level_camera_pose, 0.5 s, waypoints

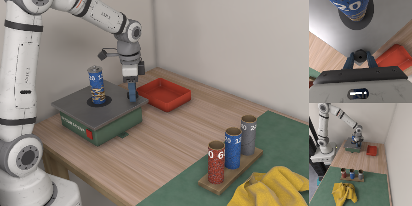R -109 667 1232, -1 100 -1, -2 1 100, 37. Camera 773, -3 50 87, 100 6 0
R473667558499600499498501600037

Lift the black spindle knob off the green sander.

R473667558499600499497501600050
